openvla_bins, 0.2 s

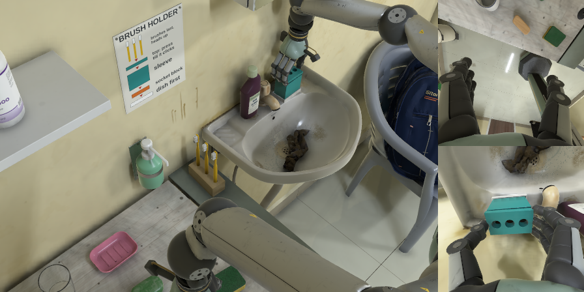R 232 -243 1640, -6 65 76, -71 51 -49, 75, tips 0 -49 145, 23 44 146, 0 44 146, -23 44 147. L -44 321 944, -1 66 75, 53 -63 57, 126, tips 0 76 145, 23 -74 147, 0 -74 147, -23 -74 147. Base. Camera 1259, 1 -66 -75

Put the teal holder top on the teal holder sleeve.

127 127 127 130 125 130 122 128 128 128 128 128 128 128 128 128 128 128 128 128 128 128 128 128 128 255 128 128 128 128 128 128 128 128 128 128 128 128 128 128 128
